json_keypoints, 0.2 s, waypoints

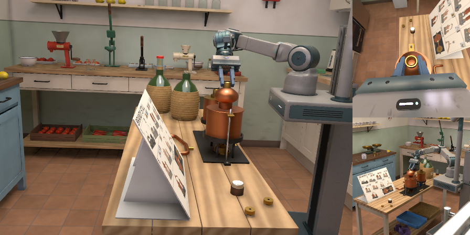R 424 299 1047, -9 71 -70, 99 12 0, 30. Base. Camera 544 1585 1231, 5 -97 -25, -100 -7 5
{"arm": {"points": [434.5, 213.8, 1131.5, 399.4, 295.8, 1047.5, 448.7, 301.7, 1047.3]}, "base": [0.0, 0.0, 0.000]}

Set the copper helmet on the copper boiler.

{"arm": {"points": [435.1, 214.4, 1130.9, 393.1, 295.1, 1046.7, 455.3, 302.6, 1046.0]}}
